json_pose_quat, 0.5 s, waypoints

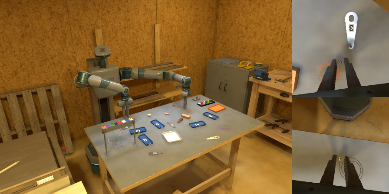R 505 12 30, 0 0 -100, 1 100 0, 22. L 633 571 29, -1 0 -100, -65 76 0, 22. Base. Camera 1998 -636 909, -80 46 -39, 51 86 -3
{"right": {"position": [0.505, 0.012, 0.030], "rotation": [0.002, -0.003, -1.000, 0.002], "gripper": 0.022}, "left": {"position": [0.633, 0.571, 0.029], "rotation": [0.003, 0.348, -0.938, 0.001], "gripper": 0.022}, "base": [0.000, 0.000, 0.000]}

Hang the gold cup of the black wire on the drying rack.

{"right": {"position": [0.505, 0.012, 0.008], "rotation": [0.001, 0.002, -1.000, 0.002], "gripper": 0.015}, "left": {"position": [0.633, 0.572, 0.008], "rotation": [0.001, 0.344, -0.939, 0.000], "gripper": 0.015}}
